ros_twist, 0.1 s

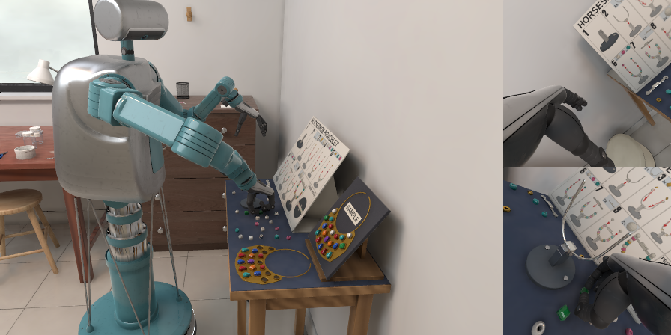R 486 -142 0, 0 0 -100, 94 35 0, 2, tips 17 33 108, 18 57 109, 7 44 74. L 479 279 158, 0 0 -100, -100 0 0, 96, tips 15 12 123, 21 -106 124, 4 -106 125. Base. Camera 360 -1212 581, 8 93 -36, 100 -8 2

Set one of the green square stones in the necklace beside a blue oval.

right_twist: {linear: {x: 0.002, y: -0.006, z: 0.009}, angular: {x: 0.00, y: 0.00, z: 0.00}}
right_gripper: {position: 0.000}
right_thumb: {thumb_x: 0.004, thumb_y: 0.010, thumb_z: -0.015}
right_index: {index_x: 0.004, index_y: -0.009, index_z: -0.014}
right_middle: {middle_x: 0.000, middle_y: 0.001, middle_z: -0.012}
left_twist: {linear: {x: 0.000, y: 0.000, z: 0.000}, angular: {x: 0.00, y: 0.00, z: 0.00}}
left_gripper: {position: 0.096}
left_thumb: {thumb_x: 0.000, thumb_y: 0.000, thumb_z: 0.000}
left_index: {index_x: 0.000, index_y: 0.000, index_z: 0.000}
left_middle: {middle_x: 0.000, middle_y: 0.000, middle_z: 0.000}
cmd_vel: {linear: {x: 0.000, y: 0.000}, angular: {z: 0.00}}
